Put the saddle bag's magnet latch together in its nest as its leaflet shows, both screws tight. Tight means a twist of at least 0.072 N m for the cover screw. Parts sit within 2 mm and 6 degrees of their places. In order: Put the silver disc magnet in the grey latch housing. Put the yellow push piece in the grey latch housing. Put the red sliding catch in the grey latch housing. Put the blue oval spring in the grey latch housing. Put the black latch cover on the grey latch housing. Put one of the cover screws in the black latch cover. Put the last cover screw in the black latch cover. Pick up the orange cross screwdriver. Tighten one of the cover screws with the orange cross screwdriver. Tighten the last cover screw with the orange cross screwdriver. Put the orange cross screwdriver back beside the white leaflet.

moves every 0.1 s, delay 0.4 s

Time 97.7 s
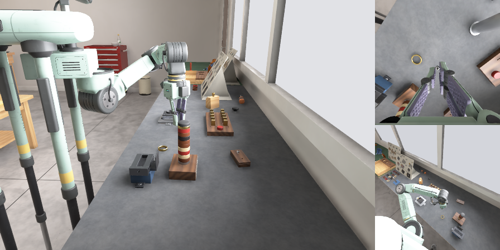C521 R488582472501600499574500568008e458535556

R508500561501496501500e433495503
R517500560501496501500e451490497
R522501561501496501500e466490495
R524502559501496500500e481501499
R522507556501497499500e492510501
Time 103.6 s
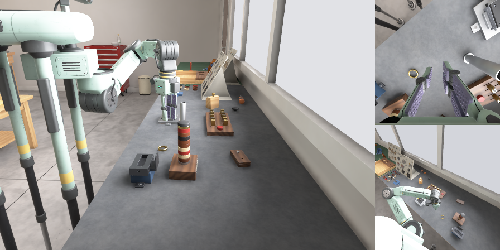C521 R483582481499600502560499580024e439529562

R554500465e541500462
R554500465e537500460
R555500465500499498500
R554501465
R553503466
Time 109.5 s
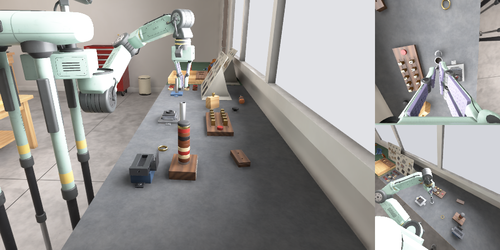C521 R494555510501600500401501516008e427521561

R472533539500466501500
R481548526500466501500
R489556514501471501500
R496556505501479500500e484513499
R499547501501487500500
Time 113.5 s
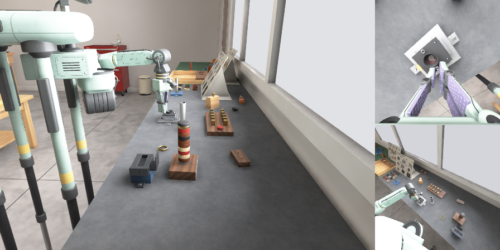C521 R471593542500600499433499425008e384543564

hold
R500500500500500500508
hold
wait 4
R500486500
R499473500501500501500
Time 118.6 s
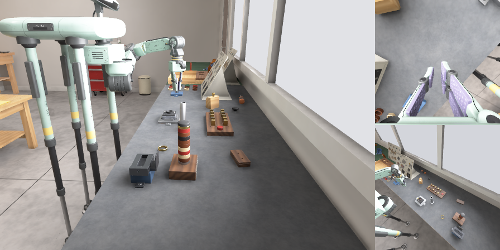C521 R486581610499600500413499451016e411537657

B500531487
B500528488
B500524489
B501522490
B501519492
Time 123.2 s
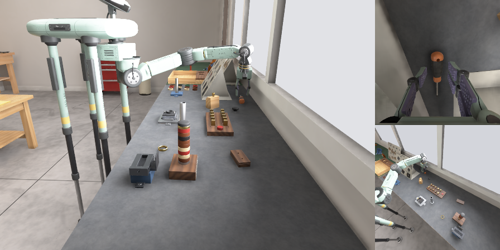C521 R582590614503597522401500517048e498541639

R500514502
R500509500e500501500
hold
hold
hold
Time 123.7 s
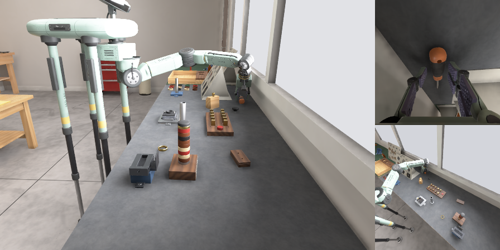C521 R583598618508588546401500517048e500542635

R500500500500500500481
hold
hold
hold
hold
hold
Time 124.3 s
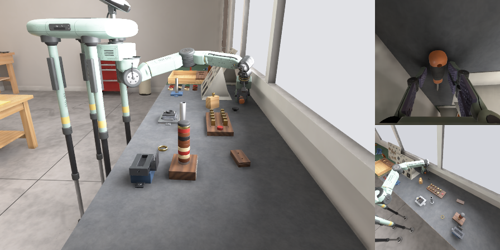C521 R583600618508588546401500517047e500542635

hold
R499490498
R497478496
R494466490
R490458483500501500500e496478492
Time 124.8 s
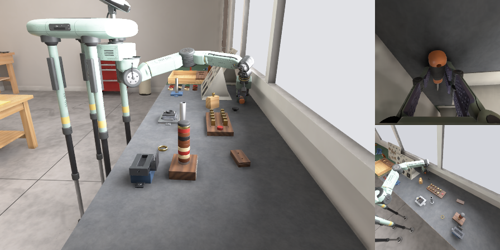C521 R583600618508588546401500517033e500542635

R484453476501503500500e493473492
R477450471501506500500e490471495
R468454472500515500500e482470509
R461462475500526501500e474471524
R453473481500537501500e468482541
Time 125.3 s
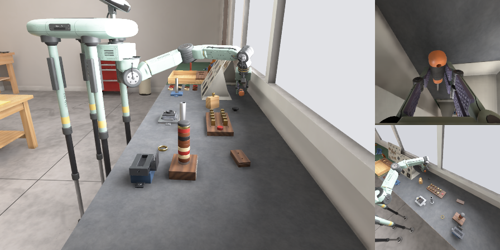C521 R580584612509588546402500518033e499536634

R449484486500543501500e468501552
R446493491500545502500
R445496495500547502500
R444496498499547504500
R445496501498547507500e463528546
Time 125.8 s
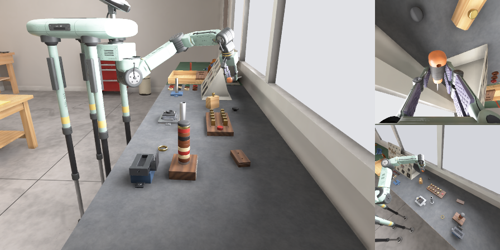C521 R560564599529588538420501560033e488521643

R448498502499546510500e467526536
R448500503501547511500e476531528
R450501504503545512500e484526519
R452502505505545512500e483511513
R452504502507546512500e482498509
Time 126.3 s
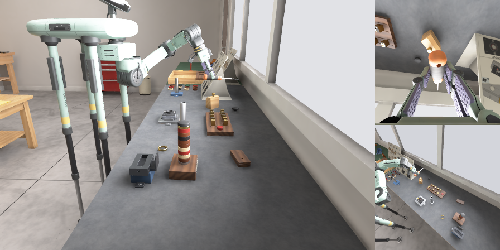C521 R531562597542591503493500600033e468532670

R454508499508546511500e487492504
R460510494510547509500e496484496
R467510490512548508500e512486490
R474511485512544505500e524491484
R481513482509538503500e520488484
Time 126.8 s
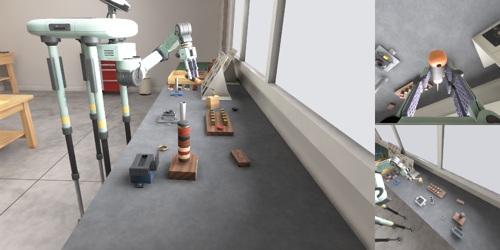C521 R504563598517598486569499572033e457540680

R489518484505525501500e512490488
R493520488502515501500e509500495
R497514494
R500505498499502500500
hold
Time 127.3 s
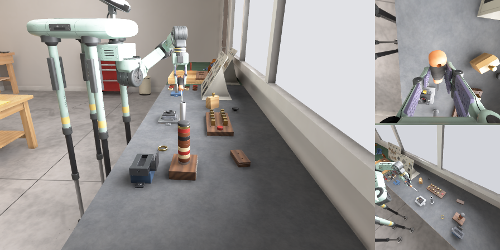C521 R490569591500600500600500503033e462533674

hold
hold
hold
hold
R499508497500499500500
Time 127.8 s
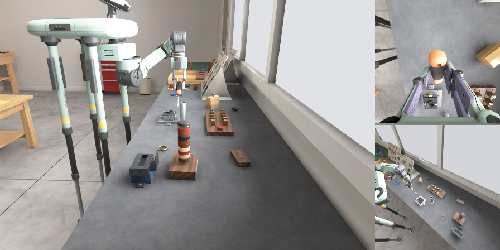C521 R489574589500600500600500494033e465534673

R499516495
R499518496
R500514497499499499500
R499508496
R500502493
R500495492
R499490492e504490493
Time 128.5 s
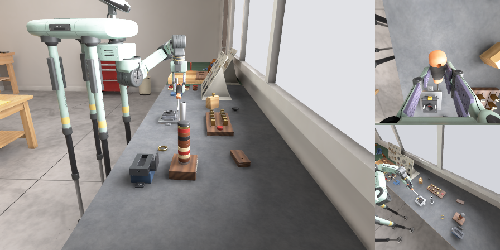C521 R489579587500600500600500495033e467536673

R499488492e503489493
R500487490e505490492
R500484486e508487487
R499480480e511483482
R498480475e513481478
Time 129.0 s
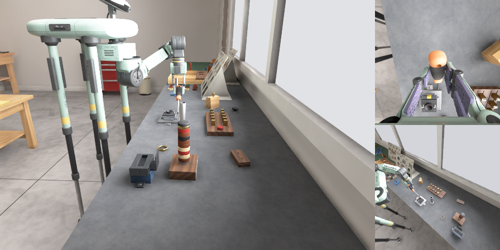C521 R488580584500600500600500496033e469534671

R498481472e520489474
R498484471e526498473
R498488471
R499492472
R498495474e517497475
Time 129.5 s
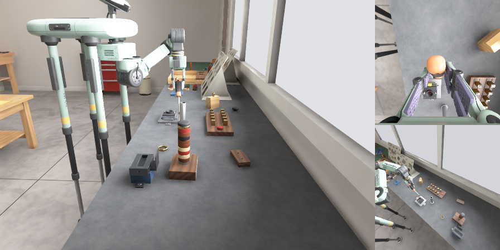C521 R488571575501600500600499496032e474526663

R499497477e520506476
R499500480
R499502485
R499503490
R500504495
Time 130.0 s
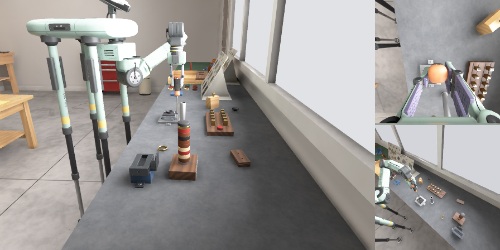C521 R487565560500600500600500496032e485523648

R501504498
hold
hold
R500504501500500500490
R500504501500500500490
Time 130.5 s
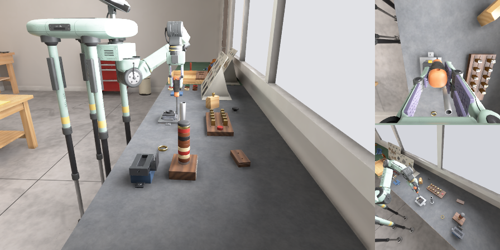C521 R487564553501600500600499496032e489523641

R500504501500500500490
hold
hold
hold
hold
hold
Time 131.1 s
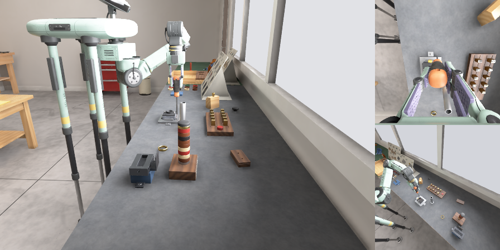C521 R487564553501600500600499496031e489523641

R501496500500497501500
R501488500500492501500
R500483501500480500500e499496498
R500483501500467499500e501499498
R500484500500456500500e498494498
R500484500500450501500e497493497
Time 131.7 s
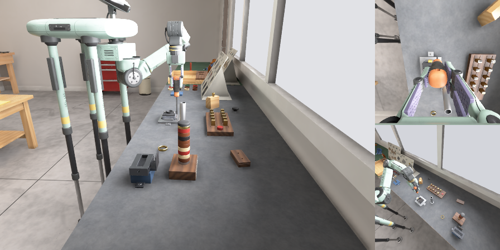C521 R487563552500600500600500498031e489522641

R500484497499447500500e501497495
R499487494500446500500e502496492
R498493490500447500500e502494489
R497497486500447500500e504496486
R497499484500447500500e507499484
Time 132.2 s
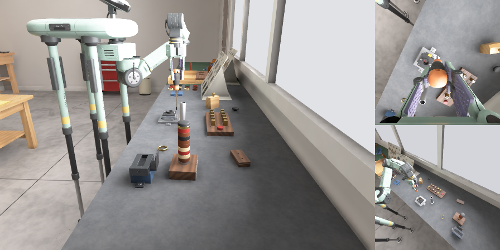C521 R487554553500600500582500557031e488519639

R497500484499448500500e508501483
R497500485499452500500e508503484
R497501486499458500500e508504485
R498504489500471500500e509507487
R499507493500484500500e506505493
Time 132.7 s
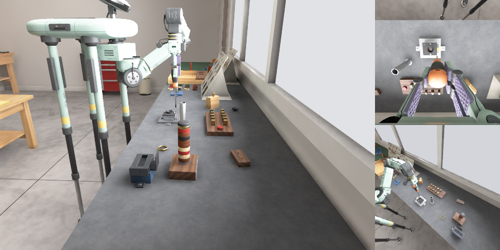C521 R486551547500600500496500600031e490517632

hold
R500502500499498500500
hold
R500500500500500500500
hold
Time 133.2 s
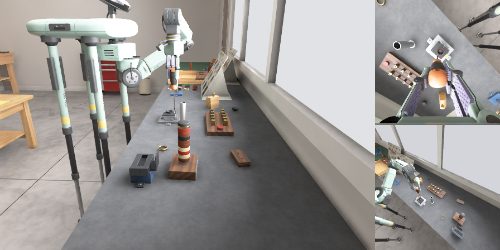C521 R485552540500600500437500577031e494519625

hold
hold
hold
R499501499
R498502499501499501500
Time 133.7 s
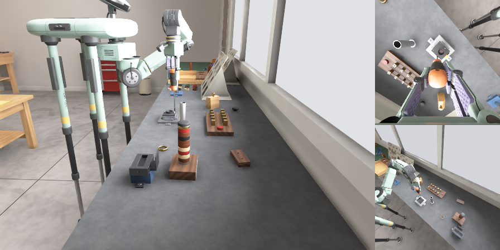C521 R485553540501600499435501576031e494519626

R498504499
R499506500
hold
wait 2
R501504499500524500500
R501504499500548500500
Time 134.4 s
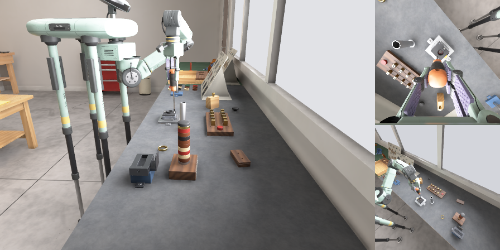C521 R484553540500600500435500576031e494519625

R502504499500557501500e514523491
R501503500500559501500e507513495
R500503500500558500500e503507499
R500503499500559500500e502503499
R501503499500558500500e501501500
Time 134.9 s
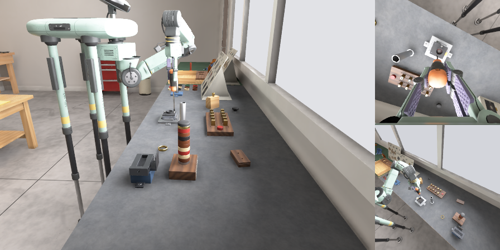C521 R484554540500600501474500596031e498525622

R501503499500558500500e500500501
R500503499500558500500e499499501
R500503498500558500500e501502499
R500503498500558500500e501502499
R500503499500558500500e500500501
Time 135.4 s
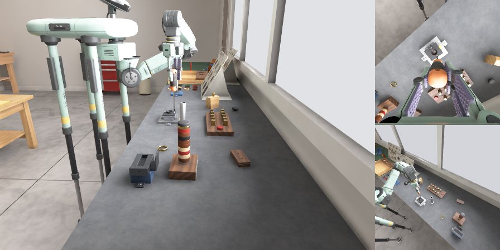C521 R484554540500600500573500569031e500528621

R500503499499558500500e501503501
R499503499499558500500e501503501
R499503499500557500500e500501501
R499503499499558500500e500501502
R500503500499559500500e500502502
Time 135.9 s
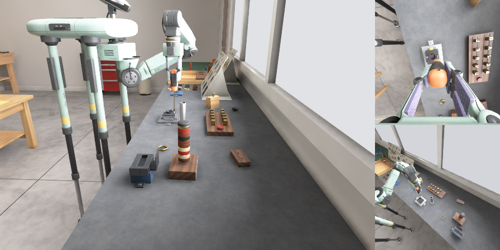C521 R484554539500600500595500470031e500527620

R500503500499560501500e500501503
R500503500500559500500e502505500
R499503500500558500500e502504500
R500503500500559500500e500501502
R500503500499554501500e497496506
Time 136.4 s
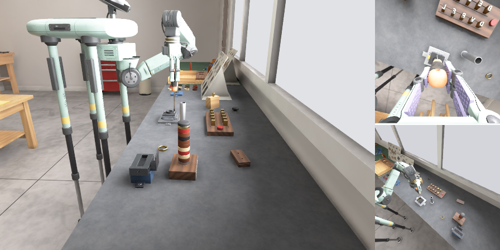C521 R484554539500600500520500402031e500528620

R500499500499531501500e496494506
R500496500499504500500
R500495500500475500500
R500496499500454500500
R500498499500445500500e490485506
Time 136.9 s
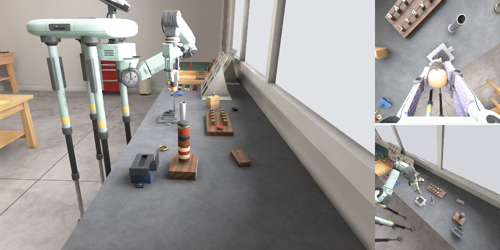C521 R484554539500600500428500431031e500527621

R501500499499443500500e493490505
R501500500499443500500e496495503
R501500500500444500500e499499500
R501500500500444500500e501501499
R501500500500443500500e502502498
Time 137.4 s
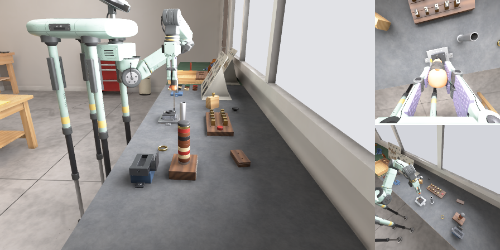C521 R484552539500600500485500401031e495520624

R500499500500443500500e502503498
R500500500500443500500e498498500
R501500500500444500500e497496502
R501500501500444500500e499499501
R501500501500442500500e501502500
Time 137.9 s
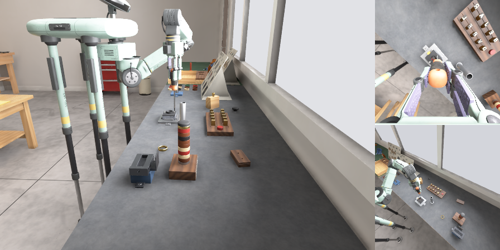C521 R484552539500600500579500438031e494519624

R500500501500443500500e502503500
R500499500500444500500e503503499
R500499501500444500500e499498501
R500500501500442500500e497497503
R499500501500442500500e498499502
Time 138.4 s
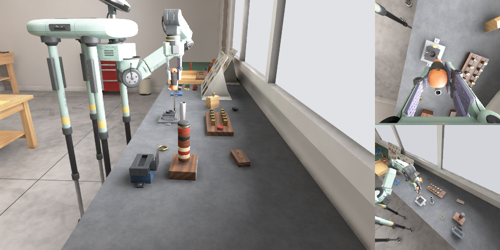C521 R485552539500600500592500538031e494519625

R499500500500444500500e501501500
R499500500500443500500e502502500
R499500500500443500500e499499502
R499500501500447500500e500501501
R500502501500466500500e503504500
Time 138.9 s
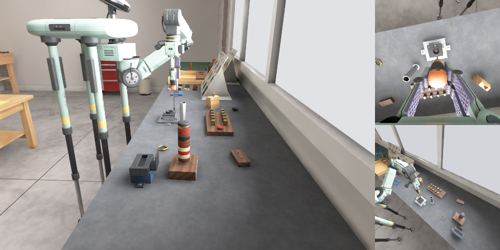C521 R484552540500600500512499599031e494518625

R500504500500488500500
R500505500
R500505500
hold
hold
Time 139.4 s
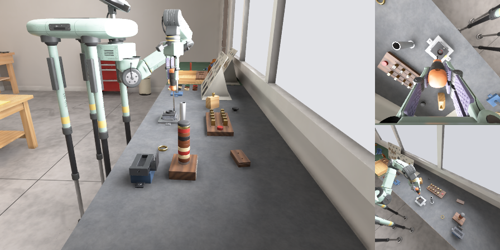C521 R484553540500600500435499576031e494519625

R501503500500524500500
R501503500500548500500
R501503499500557501500e514522489
R501503499501558501500e507512494
R501503499500557500500e503506498
R501503499500559500500e501503500
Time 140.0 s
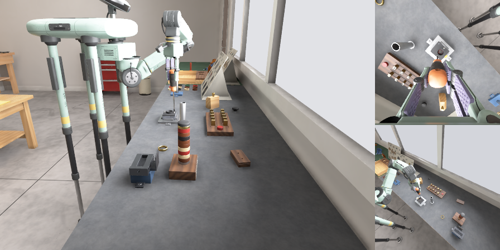C521 R484554540501600500446500584031e496522624

R501503499500558500500e499499501
R500503499500559500500e500500500
R500503499500560500500e500500500
R500503499500558500500e502504498
R500503499500558500500e502504498
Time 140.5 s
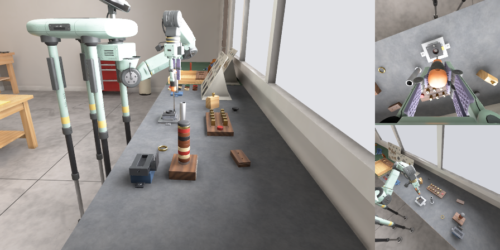C521 R485554540500600500546500589031e500528621

R500503499500560500500e500500500
R500503499500559500500e498497502
R499503499500559500500e500501500
R499503499500558500500e502503499
R500503500500558500500e501502500
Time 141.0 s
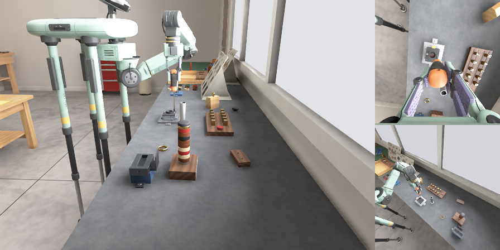C521 R484554539500600500600500502031e500528621

R500503500500558500500e501502502
R500503500500559500500e500501502
R500503500500559500500e499499502
R500503500500558500500e501503501
R500503500500558500500e502504501
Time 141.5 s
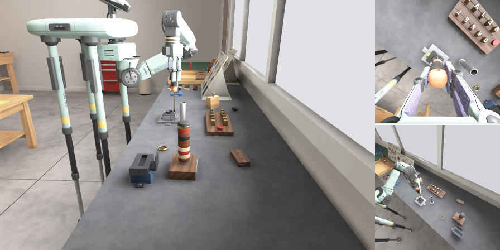C521 R484554539500600500550500413031e500528620

R500503500500555500500e498497503
R500499500500532500500e495492505
R500496500499505500500
R500495500500475501500
R500496499500454500500
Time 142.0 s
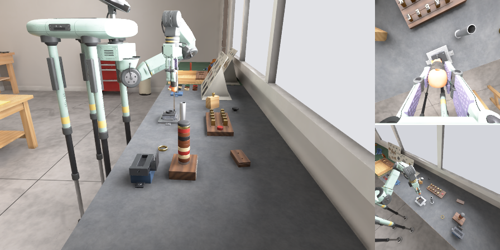C521 R484554539500600500447500415031e500528620

R500499499500446500500e487481508
R501500500499444500500e493490505
R501500500499444500500e499498501
R501499499500444500500e501500499
R501500499500444500500e501501498
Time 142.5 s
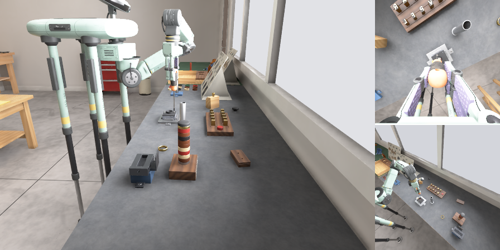C521 R484552539500600500455500411031e496521623

R501500500500443500500e502503498
R501500501500443500500e499500500
R500499500500444500500e498497501
R500499500500444500500e499498500
R501500501500443500500e500500500
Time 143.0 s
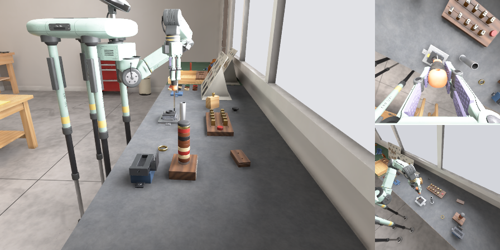C521 R484552539500600500555500416031e494519624

R501501501500443500500e501502500
R500500501500444500500e502503499
R500499501500443500500e500500500
R500500501500443500500e498498502
R500500501500443500500e499499501
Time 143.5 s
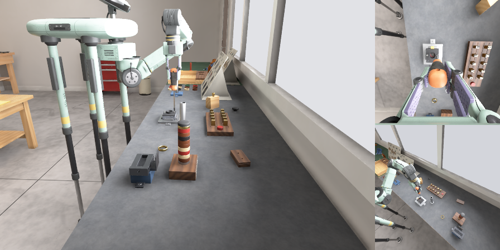C521 R485552539500600500600500508031e494519625

R499500500500443500500e500500501
R499499500499442500500e501501500
R499500501500444500500e502503500
R500500501500443500500e498498502
R500500500500447500500e500500500
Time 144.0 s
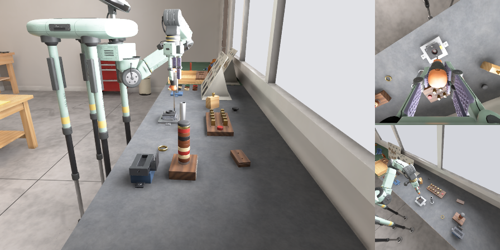C521 R485552540500600501544499590031e494519625

R499502500500466500500e503504499
R499505500500487500500
R500505500
R500504500
R500503500
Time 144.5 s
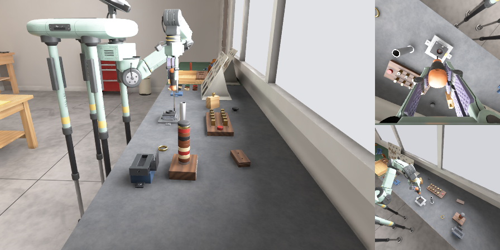C521 R484552540500600500444500583031e494519625

hold
hold
R501503500500524501500
R501503500500548501500
R501503499500557501500e514522490
R501503499500558501500e505509497
